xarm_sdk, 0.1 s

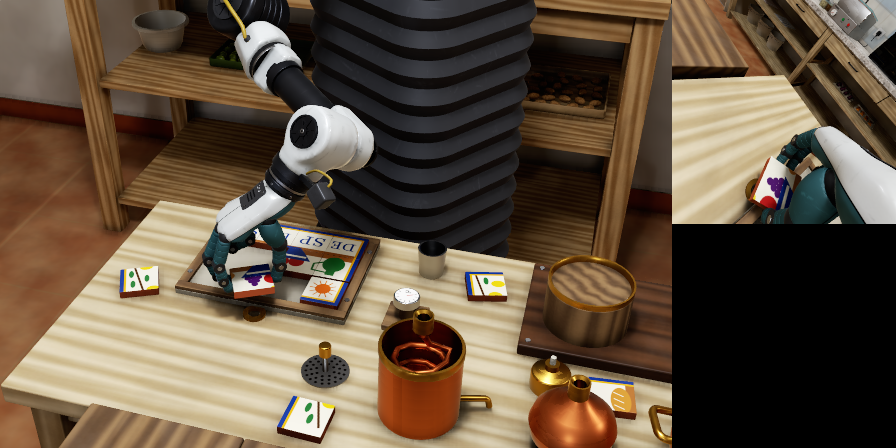R 261 -576 821, 1 -1 -100, -44 -90 0, 50, tips 15 11 125, 24 77 126, 6 77 126, -10 43 56, -22 41 51. Base. Camera 1127 -1100 1579, -66 51 -56, 62 79 0
arm.set_servo_cartesian([260.9, -575.9, 820.9, 179.9, -0.8, -26.3])
arm.set_gripper_position(447)
arm.move_thumb(14.9, 11.3, 124.6)
arm.move_index(23.8, 76.7, 125.7)
arm.move_middle(6.1, 76.9, 125.5)
arm.move_ring(-9.8, 42.8, 56.2)
arm.move_little(-21.8, 41.5, 51.2)
base.move(0.0, 0.0, 0.0)

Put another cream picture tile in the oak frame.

arm.set_servo_cartesian([206.5, -546.6, 819.4, 180.0, -0.2, -41.5])
arm.set_gripper_position(315)
arm.move_thumb(15.3, 24.3, 123.7)
arm.move_index(23.4, 70.3, 125.1)
arm.move_middle(6.3, 70.8, 124.3)
arm.move_ring(-9.9, 43.0, 56.1)
arm.move_little(-21.4, 41.5, 51.1)
base.move(0.1, 0.0, 0.0)
